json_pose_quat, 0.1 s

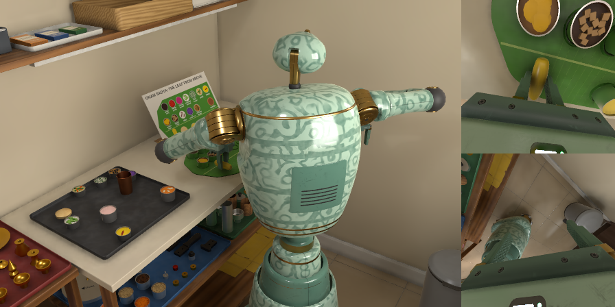R 339 -389 92, 0 0 -100, 0 -100 0, 110. L 434 166 31, -1 0 -100, 61 -79 0, 28. Base. Camera -1211 535 994, 85 -21 -47, -25 -97 -3
{"right": {"position": [0.339, -0.389, 0.092], "rotation": [0.001, -1.000, 0.000, 0.002], "gripper": 0.110}, "left": {"position": [0.434, 0.166, 0.031], "rotation": [0.001, 0.946, 0.323, -0.006], "gripper": 0.028}, "base": [0.000, 0.000, 0.000]}

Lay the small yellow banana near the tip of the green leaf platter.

{"left": {"position": [0.435, 0.166, 0.024], "rotation": [0.002, 0.946, 0.323, -0.004], "gripper": 0.025}}
